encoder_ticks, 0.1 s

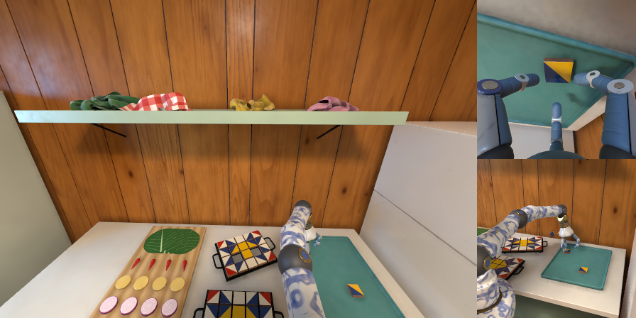R joints -6 79 -61 39 49 74 -9, 700 -177 38, 2 -24 -97, 96 -28 9, 60, tips 0 -38 140, 33 19 140, -33 19 140. Torso joints 504. Base. Camera 33 154 768, 94 3 -35, 4 -100 0
1976,2946,1348,2494,2601,2894,1950,60,0,-38,140,33,19,140,-33,19,140,504,0,0,2048

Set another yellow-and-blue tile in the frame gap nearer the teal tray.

1977,2958,1349,2486,2600,2885,1962,61,0,-38,140,33,19,140,-33,19,140,504,0,0,2048
